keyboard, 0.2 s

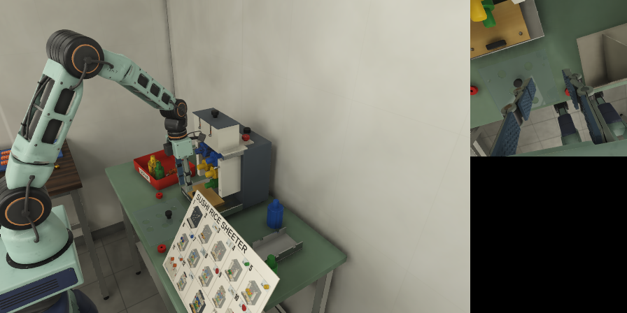R -181 613 932, 6 100 -3, 51 -6 -86, 50. Base. Camera 841, 0 48 88, 100 0 0

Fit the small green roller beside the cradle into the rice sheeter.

> d29 r25 s17 k1 e3 l3
